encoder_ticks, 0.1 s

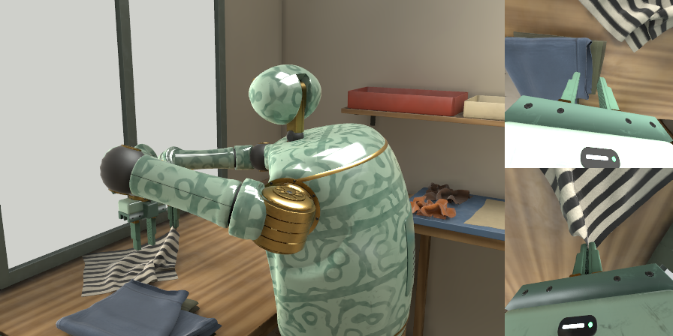R joints 85 55 -72 80 113 -108 -32, 581 -393 85, 1 1 -100, 100 1 1, 2. L joints 119 3 -106 82 135 -92 74, 515 -37 168, 0 0 -100, -48 -88 0, 33. Torso joints 203. Base. Camera -55 1128 685, 23 -94 -25, -97 -24 -1
3013,2675,1232,2959,3339,815,1680,2,3406,2080,840,2981,3579,997,2890,33,203,0,0,2048

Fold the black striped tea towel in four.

3026,2610,1226,2923,3332,804,1689,0,3405,2081,840,2982,3579,998,2889,33,203,-3,-6,2024
